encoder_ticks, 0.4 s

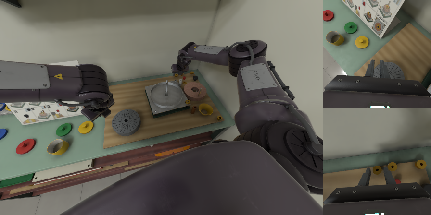R joints 94 44 -120 56 -42 1 -56, 710 -442 901, 48 -13 -87, -26 -97 0, 37. L joints 128 13 -124 116 -72 -1 35, 488 106 1016, 44 25 -86, 50 -87 0, 15. Torso joints 739. Base. Head -25 54. Camera 122 -33 1439, 52 -25 -82, -43 -90 0
3116,2547,681,2686,1567,2059,1409,37,3500,2195,643,3362,1231,2035,2452,15,739,0,0,2048,1760,2668

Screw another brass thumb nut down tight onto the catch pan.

3103,2541,682,2675,1577,2060,1408,0,3500,2195,643,3362,1231,2035,2452,15,739,0,0,2048,1761,2668
